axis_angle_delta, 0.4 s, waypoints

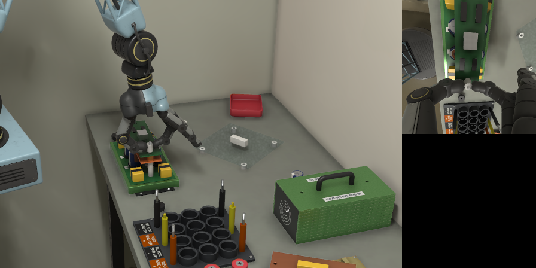R 481 -25 103, 12 -3 -99, 97 -23 12, 10, tips 0 -20 157, 30 110 169, 0 14 160, -30 111 168. Base. Camera -179 -1329 922, 46 75 -47, 86 -52 2

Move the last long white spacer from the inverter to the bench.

position: 0.0 0.0 6.0; rotation: -0.17 -0.98 -0.10 0.1; gripper: 0.0; thumb: 0.0 0.6 -0.3; index: 0.0 -0.7 0.4; middle: 0.0 -1.0 -0.5; ring: 0.0 -1.3 0.8
base: 0.0 0.0 0.0
